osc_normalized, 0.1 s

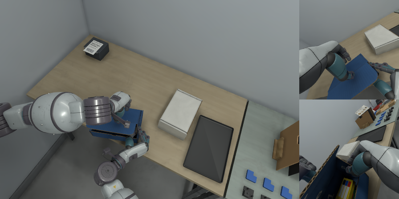R 637 -74 116, 87 39 -30, 41 -91 -1, 0, tips 19 43 153, 29 61 154, 6 64 152. L 630 8 219, 3 -1 -100, -99 -15 -3, 47, tips 21 -26 153, 30 -92 154, 6 -93 154. Base. Camera 284 -232 987, 52 18 -84, 45 -89 8

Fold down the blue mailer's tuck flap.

[0.000, 0.000, 0.000, 0.000, 0.000, 0.000, 1.00, 0.002, -0.014, 0.004, 0.006, 0.020, 0.006, 0.000, 0.007, 0.007, 0.001, -0.002, -0.028, 0.007, -0.036, 0.001, 0.18, 0.000, 0.000, 0.000, 0.000, 0.000, 0.000, 0.000, 0.000, 0.000, 0.000, 0.000, 0.000]
